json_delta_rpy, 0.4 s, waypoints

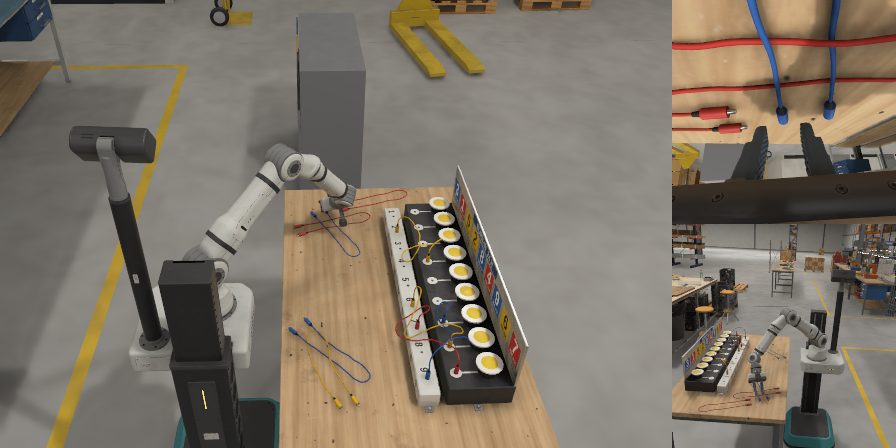R 600 -389 43, 65 25 -71, -36 93 0, 32. Base. Camera -1344 -327 1480, 79 -4 -62, -4 -100 1

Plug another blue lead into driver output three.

{"arm": {"position": {"x": 19.0, "y": 5.3, "z": -26.5}, "rotation": {"roll": -0.3, "pitch": -0.4, "yaw": -0.4}}}
